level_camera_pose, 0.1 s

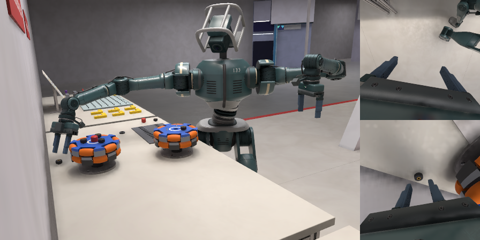R -529 429 1191, -15 88 -45, 95 0 -32, 42. L 532 307 1217, -1 100 0, -19 0 98, 110. Base. Camera 480, -1 26 97, 100 4 0
R368607548485588455595500468042 L633577554499600500481500598110 B500500500

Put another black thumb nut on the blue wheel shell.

R368611548484588454595500468042
